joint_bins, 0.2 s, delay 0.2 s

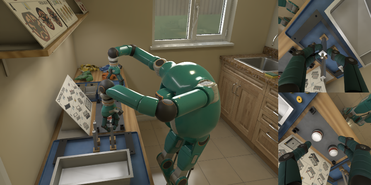R joints 73 96 -43 121 -72 97 102, 359 -337 204, 1 0 -100, -59 81 0, 71, tips 0 -45 145, 12 43 147, -12 43 147. L joints 97 44 -65 82 -87 99 90, 525 104 164, 0 0 -100, 85 53 0, 11, tips 0 14 145, 12 -14 147, -12 -13 146. Torso joints 472. Base. Camera 724 942 775, -36 -83 -43, -92 40 -1

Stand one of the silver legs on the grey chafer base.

129 129 129 128 129 128 128 144 128 128 128 128 128 128 128 128 128 144 134 117 153 148 122 153 0 128 127 127 128 130 127 128 130 127 127 128 128 128
